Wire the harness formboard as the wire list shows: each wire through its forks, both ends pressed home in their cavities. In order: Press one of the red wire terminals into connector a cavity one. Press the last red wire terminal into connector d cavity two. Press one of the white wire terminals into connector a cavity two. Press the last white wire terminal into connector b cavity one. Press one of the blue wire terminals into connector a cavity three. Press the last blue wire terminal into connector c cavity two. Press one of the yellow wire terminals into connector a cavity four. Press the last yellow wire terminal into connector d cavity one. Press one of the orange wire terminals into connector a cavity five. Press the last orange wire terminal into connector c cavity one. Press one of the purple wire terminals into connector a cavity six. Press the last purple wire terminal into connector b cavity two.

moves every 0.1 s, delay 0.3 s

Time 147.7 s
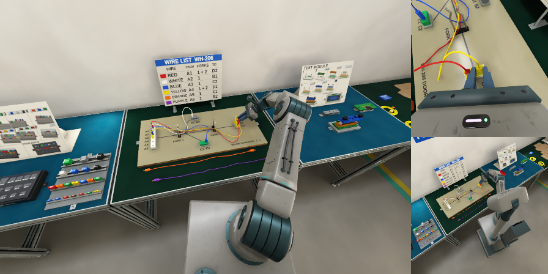C552 R553676425433574503504500600015e577591347

R519460497499501500500
R510463495497503500500
R499470492494505500500
R486481488491508499500
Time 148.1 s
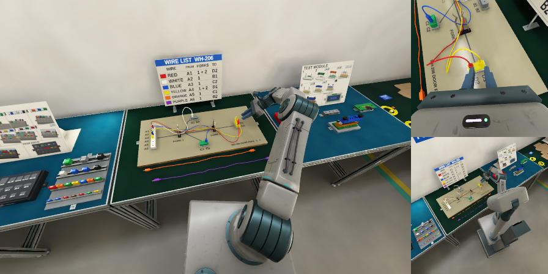C552 R560666424433574503504500600022e579587345

R476491484488511499500
R471498481487513499500
R470501481486514499500
R469501481486514499500e479476494
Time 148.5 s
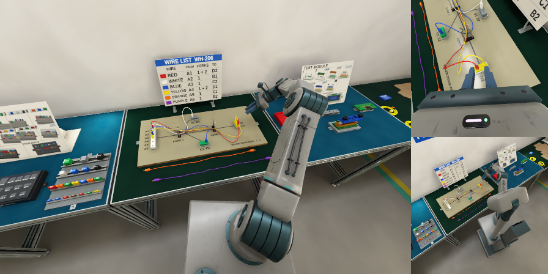C552 R560654421434575502511507599022e579577341

R468501481486514499500
R468501480486513499500
R469501480486513499500
R469501481486514499500
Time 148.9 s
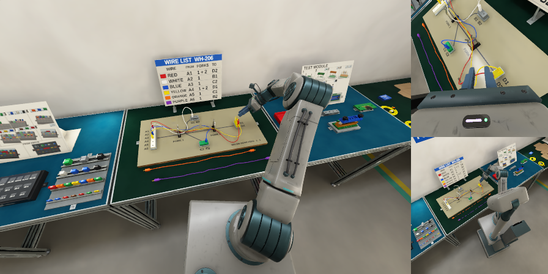C552 R548653413435576500530526592022e572566338

R468501481486514499500
R468501480486513499500
R469500480486513499500
R469501481486514499500
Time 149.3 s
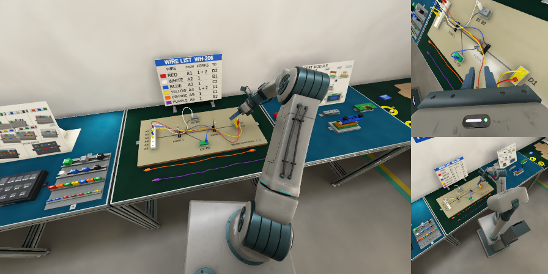C552 R533654404436577498550544575022e562557335

R468501481486514499500
R468501481486514499500
R468500481486513499500
R469501480486513499500
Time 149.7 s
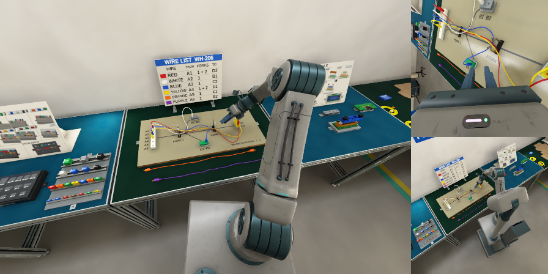C552 R522654397437577495562555557022e556553333

R468501481486514499500
R468501481486514499500
R468500481486514499500
R469501480486514499500
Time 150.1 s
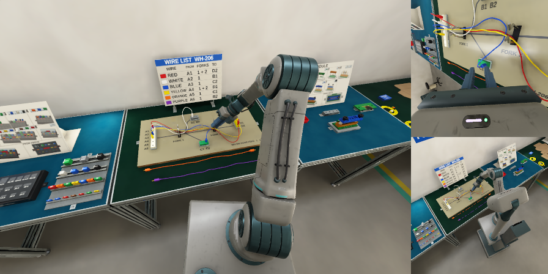C552 R509655389437577492572562532022e549549331

R469501480486513499500
R468501481486513500500
R468500481486514500500
R468501481486514499500
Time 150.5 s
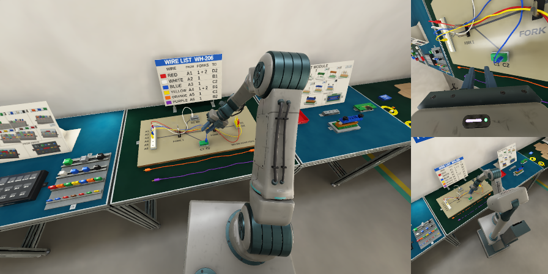C552 R495655380436576489577564500022e540545328

R468501480486514499500e481496495
R468503481486514499500
R469504481486514499500
R470507482486513499500
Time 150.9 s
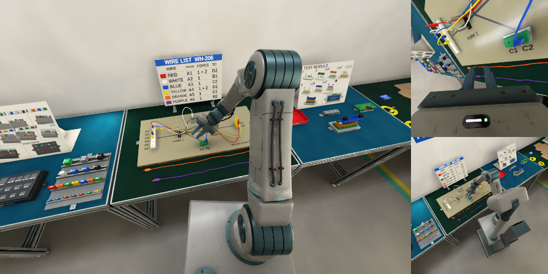C552 R483656373434574487575562475022e536544327

R471510482486513499500
R470513482486514499500
R471514482487514499500
R471515483487514499500
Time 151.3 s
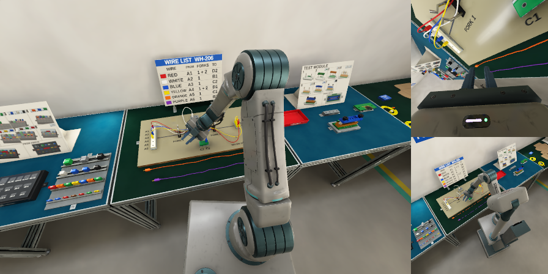C552 R470658365433573485568553449022e529544326

R471514483486514499500
R471514482486514499500
R471514483486514499500
R471514483486514499500
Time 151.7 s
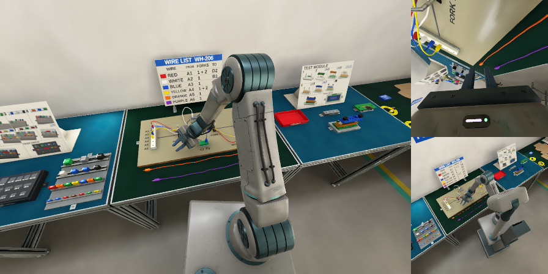C552 R458663357431571485557540428022e523547328

R471514483487514499500
R471514483487513499500
R473513484487513500500
R477511486489512500500
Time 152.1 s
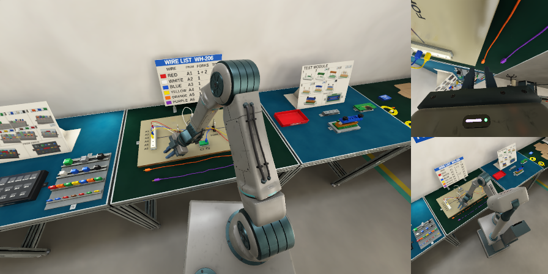C552 R445670349429569484539520410022e516553331

R482509489491509499500
R489505494495505500500
R496502498
hold
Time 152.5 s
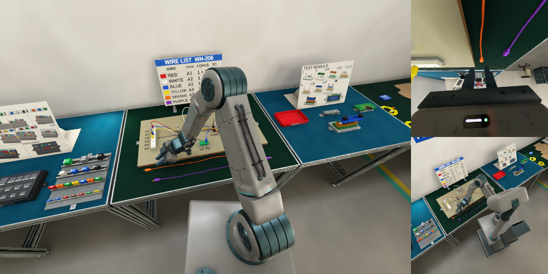C552 R435675343427567485524504403022e512557333

hold
hold
hold
R488511497500499500500e487510502
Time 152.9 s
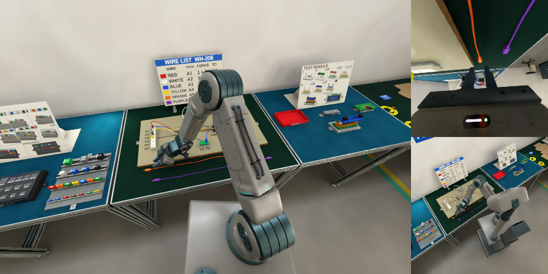C552 R432676342427566485520500402022e510558334

R476522494
R472526493500499499500
R478520496500499500497
R486512497
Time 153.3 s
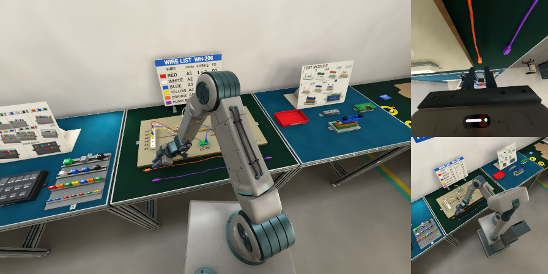C552 R429679341427566484521500402022e508560334

R491508499
hold
hold
hold
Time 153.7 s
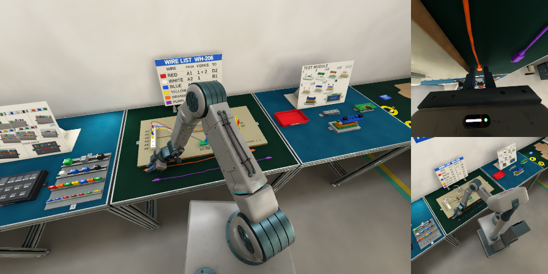C552 R421686339427566484522500402019e501568336

R500500500500501500496
hold
hold
hold
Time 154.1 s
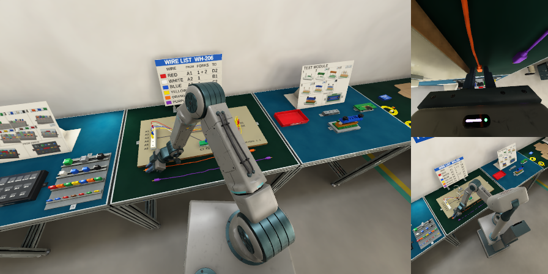C552 R420687339427566484521500402015e500569337

R500500500500500500496
hold
R500500500500500500494
R500500500500499500494
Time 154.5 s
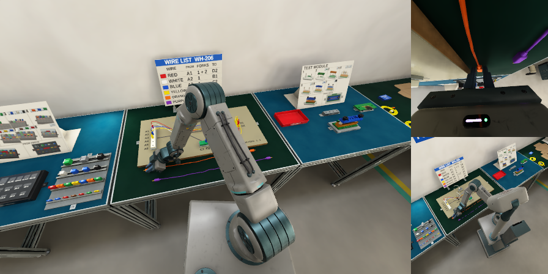C552 R420687339427566484521500402012e500569337

R500500500500500500494
hold
hold
hold
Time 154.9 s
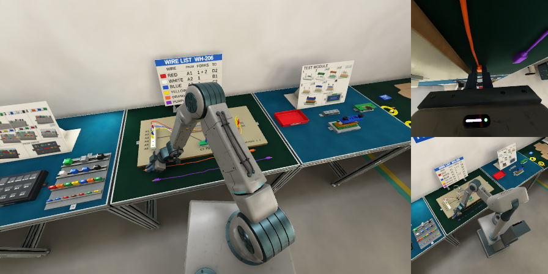C552 R420687339427566484522500402011e500569337

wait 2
R499497499502498499500
R498494498504496497500
R495489497507494495500
R492485496510492494500
R489482495512490492500
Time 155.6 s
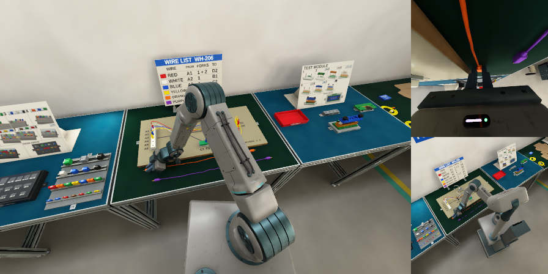C552 R420687339427567484522501402011e500569336

R488481495513489491500
R487482496514488491500
R486483496514488491500
R484484497514489490500
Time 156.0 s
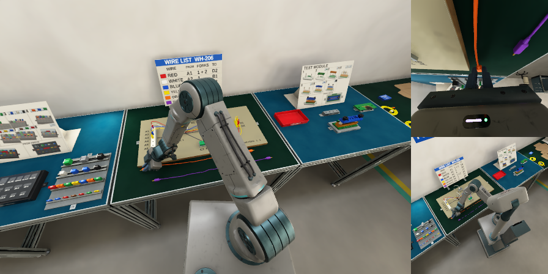C552 R417680337436576486535512407011e495559326

R483485498514489490500
R482485499514488491500
R484486501514488491500
R488486504514489491500
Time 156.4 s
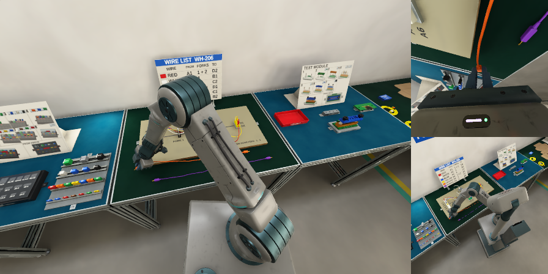C552 R410673335448585493552524418011e484553309

R493488508514489491500
R499490515514489491500
R505492520514488490500
R508493523514488490500
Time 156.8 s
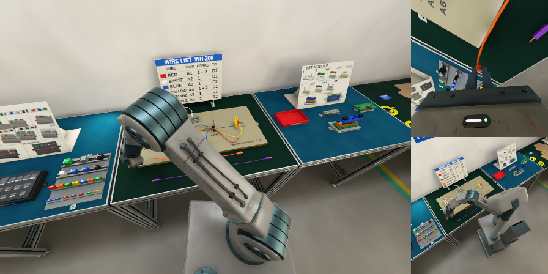C552 R405668336460592503568532434011e476552294

R509493524514488491500
R509494525514489491500
R509493525514489491500
R508493524514488491500
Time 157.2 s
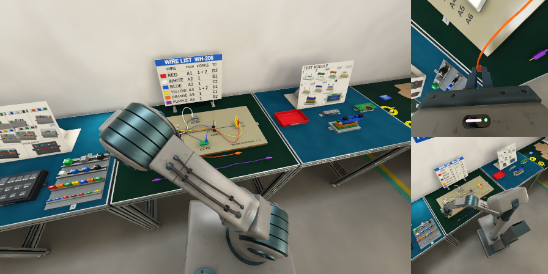C552 R406664344471594515582533453011e472553288

R509492524514488491500
R509493525514488491500
R509493526514489491500
R509493526514489491500
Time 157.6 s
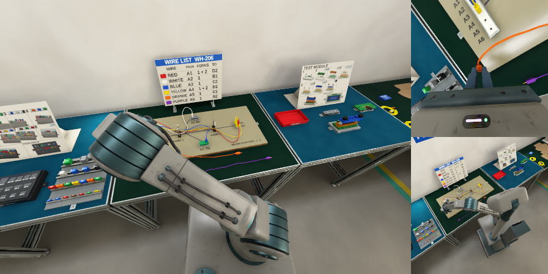C552 R409662353478593528591530471011e470555285

R509494525514489491500
R509498525515488491500
R508503524514488491500
R508509523514489491500
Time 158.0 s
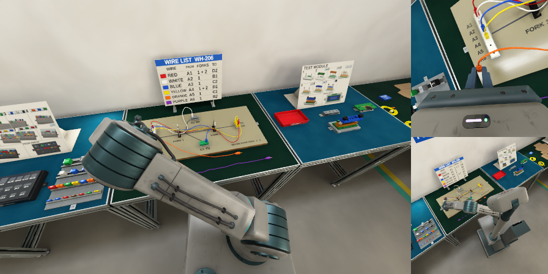C552 R413659364483589543597522492011e467557282

R507513521513490492500
R506516517510491494500
R505516512507494496500
R503515507504497498500
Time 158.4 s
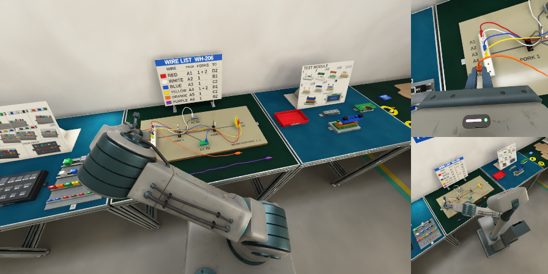C552 R416660374486581558599509512011e463562280

R501513502
R500507500
hold
R500500500
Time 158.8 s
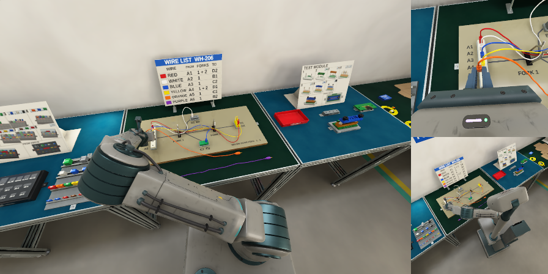C552 R418666379485575565598501521011e458569280

hold
hold
hold
hold
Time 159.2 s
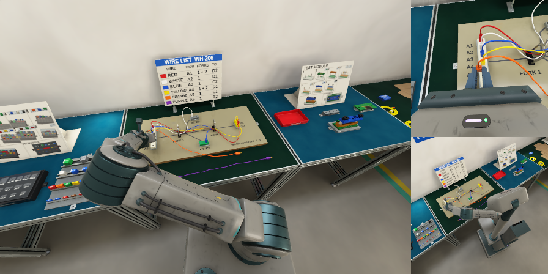C552 R418668379485574565598501522011e457570280

R506505501
R510510502
R509512502500499500500
R504510500
R501510499
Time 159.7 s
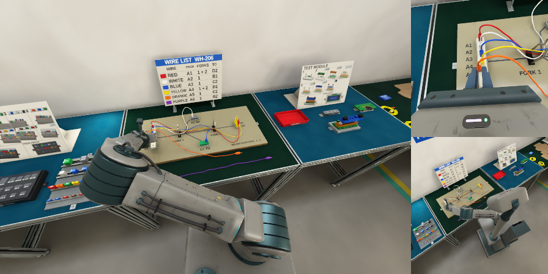C552 R419670380485574565598501521011e457571280

R500509499
hold
R500503501
hold
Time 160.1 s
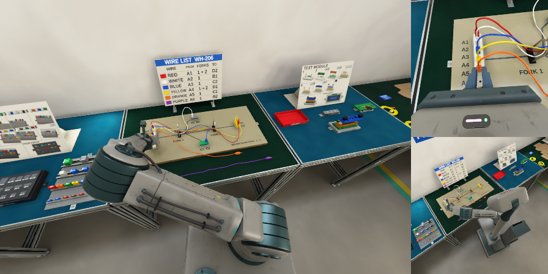C552 R420674380484574565597501522011e456573282

hold
R500506501
R500510501
R500512501
R500513501
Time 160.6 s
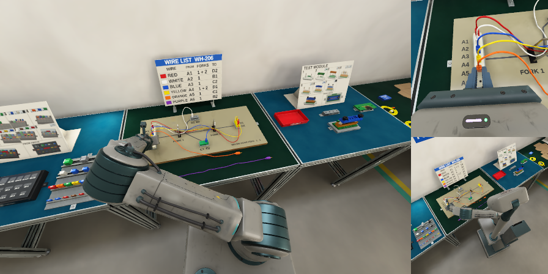C552 R420675380484574565597501522011e456574282

R500513501
hold
hold
hold
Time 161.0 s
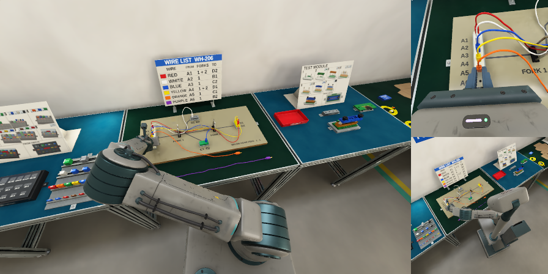C552 R420677380484574566597501522011e455575282

R500504500
R501499501
R501498501
hold
hold
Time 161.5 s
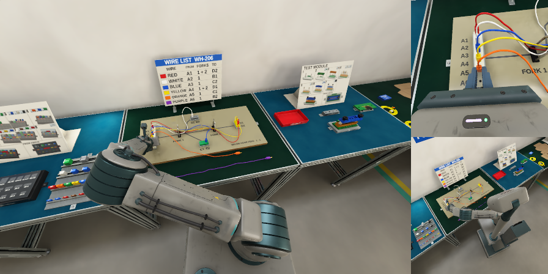C552 R420677380484574565597501522011e455575281

R501498500501501500510
R500498500501501500504
hold
hold
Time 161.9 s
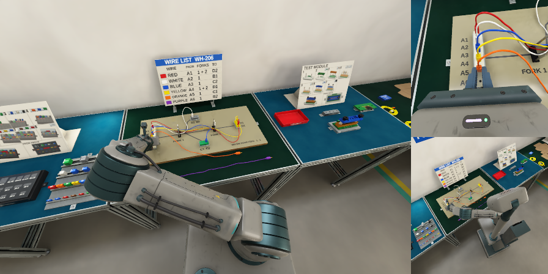C552 R421677380484575565597501522011e456574282

hold
R501500500
hold
hold
hold
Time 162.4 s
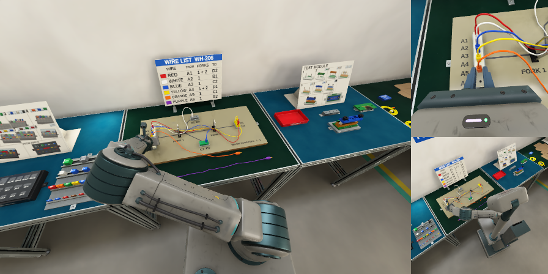C552 R420676380485574565598501522015e455575281

R501496497
R502491493500500500504
R504481487
R505472483500500499504
R506463481
R507459482499499499500
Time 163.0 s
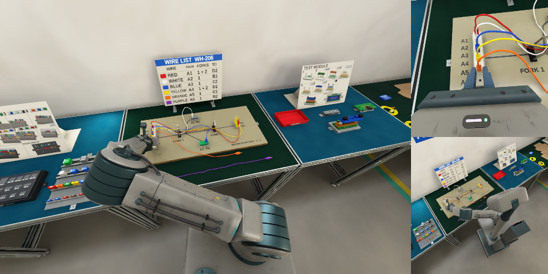C552 R421675379485574565598501522019e456573280

R512464485497497498500
R519473489495494496500
R526486493492491494500
R531496496490488492500
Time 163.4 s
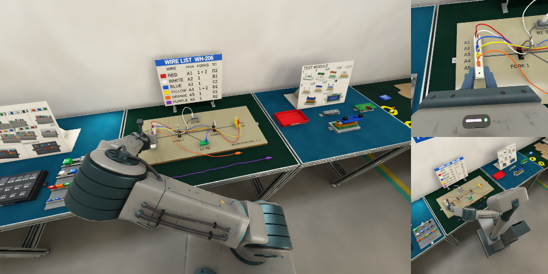C552 R424659371485575565597500523023e464558272

R535503497489486491500
R536504496489486491500
R536504496489486491500
R536503496489485492500
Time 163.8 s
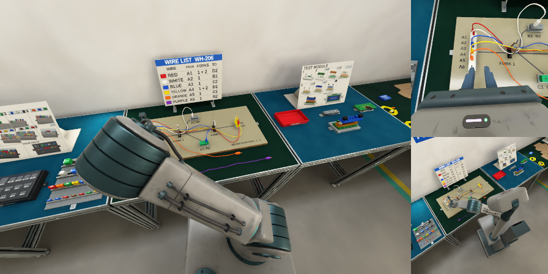C552 R433654368484582555594495534023e475547279

R537504496488485492500
R537503496488486492500
R536503496488486491500
R536503496489486491500
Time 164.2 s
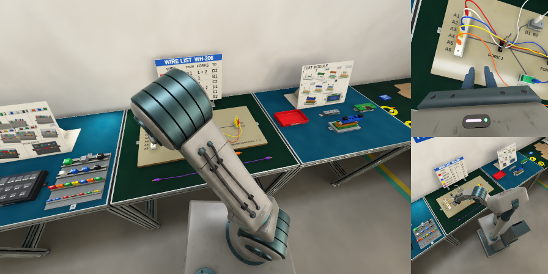C552 R448655367485591540584490554023e491539294

R537503497489486491500
R538503497489486491500
R538503497490486490500
R538503497491486489500
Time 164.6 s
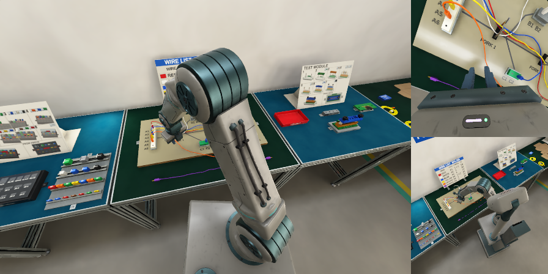C552 R465657365492598521567490573023e507536305

R538504497493487487500
R539505499495488485500
R538508499496488484500
R537510499496487484500
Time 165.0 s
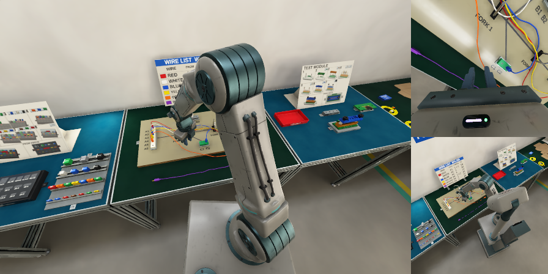C552 R480658364504600507550492586023e512537309

R537513499496487485500
R537513500496488485500e486509506
R536513500496488484500e484511506
R535513500497488484500
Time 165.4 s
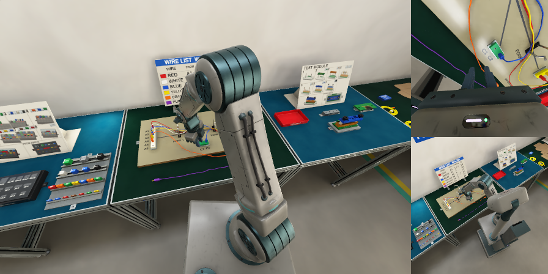C552 R496662364525597504531488594023e509539312

R536513499497487484500
R536513500497487485500
R535513500496487485500
R535513501496488484500
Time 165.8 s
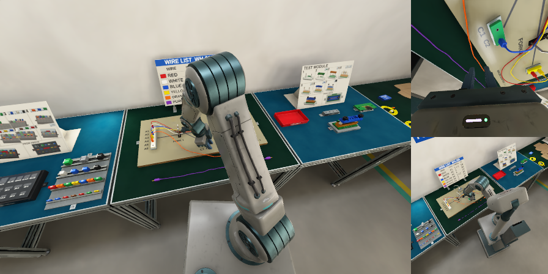C552 R511667364544589505512488599023e503544315

R534512501497488485500
R533511500497488486500
R528509500497490488500
R522507501498492490500
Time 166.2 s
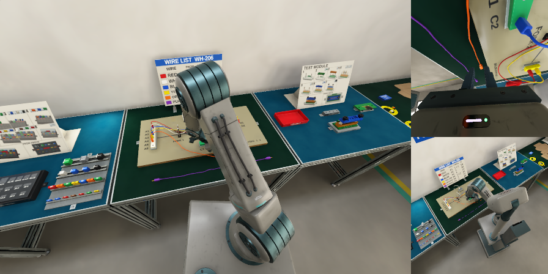C552 R525673365561578510492493599023e496551318

R512504501499495494500
hold
hold
R500500500
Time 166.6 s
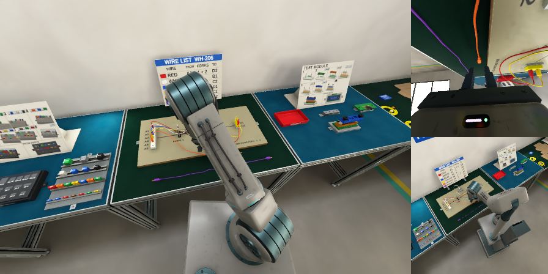C552 R536676365571568517478499597023e490557320

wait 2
R513511503500505500500
R524522506500508500500
R528526506500507500500
R523520503500503500496
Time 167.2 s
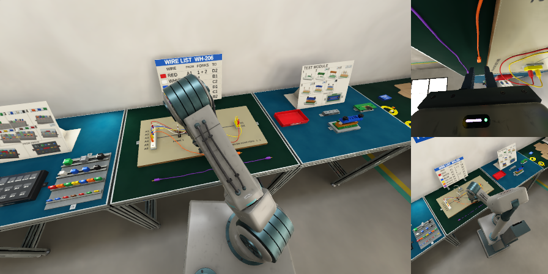C552 R536677365572568517477500597023e490557320

R515513501
R509508501
R504504501
hold
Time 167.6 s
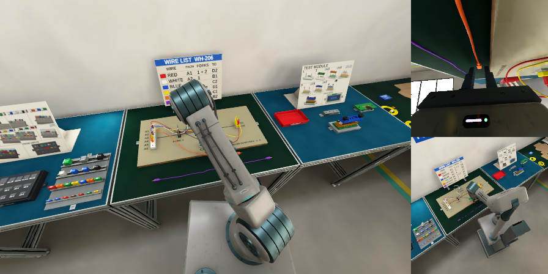C552 R547686367573567511485500599023e492566329

hold
R500500500500500500496
hold
R500500500500500500496
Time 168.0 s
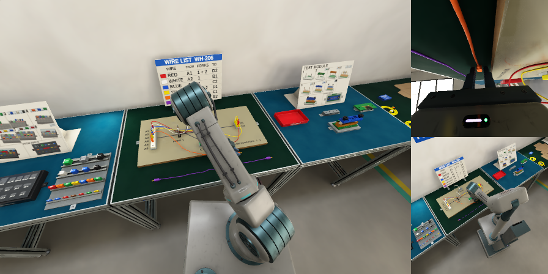C552 R548687367573567511485500599019e491567330

hold
R500500500500500500494
R500500500500500500494
R500500500500500500494
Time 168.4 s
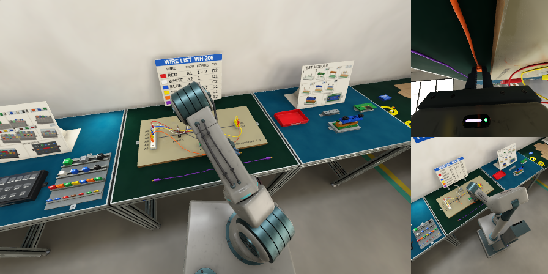C552 R548687367573567511485500599012e491567330

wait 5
R501494500500501502500
R501487499499502505500
R502477499498504509500
R503468499497506512500
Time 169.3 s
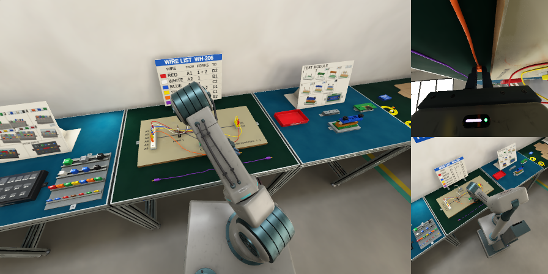C552 R548687368573567511485500599011e491567330

R504460501497508515500
R505457502496509517500
R505455506496510518500
R505455509496510518500
